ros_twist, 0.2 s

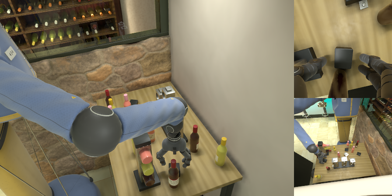R 736 -438 68, -1 0 -100, 94 -34 -1, 80, tips 0 -52 176, 15 50 178, -15 50 178. Base. Camera 465 -1070 1010, 20 77 -61, 95 -31 -8

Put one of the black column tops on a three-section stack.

twist: {linear: {x: 0.000, y: 0.000, z: -0.059}, angular: {x: 0.00, y: -0.04, z: -0.01}}
gripper: {position: 0.070}
thumb: {thumb_x: 0.000, thumb_y: 0.023, thumb_z: 0.000}
index: {index_x: 0.000, index_y: -0.023, index_z: 0.000}
middle: {middle_x: 0.000, middle_y: -0.023, middle_z: 0.000}
cmd_vel: {linear: {x: 0.000, y: 0.000}, angular: {z: 0.00}}
